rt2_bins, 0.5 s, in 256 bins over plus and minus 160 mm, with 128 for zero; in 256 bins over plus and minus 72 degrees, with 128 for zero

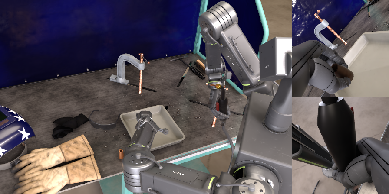R 180 -307 1120, -79 4 -62, 44 74 -51, 0, tips 13 33 103, 19 44 104, 6 47 104, -8 37 46, -18 35 43. L 500 -245 994, 17 -31 -93, -37 86 -36, 12, tips 12 -26 104, 20 -51 106, 5 -49 104, -8 -36 47, -18 -35 43. Camera 180 677 1913, 26 -74 -62, -93 -37 5

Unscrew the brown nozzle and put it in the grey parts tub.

0 128 128 128 128 128 128 255 128 128 128 128 128 128 128 128 128 128 128 128 128 128 128 128 128 127 128 128 128 255 128 128 128 128 128 128 128 128 128 128 128 128 128 128 128
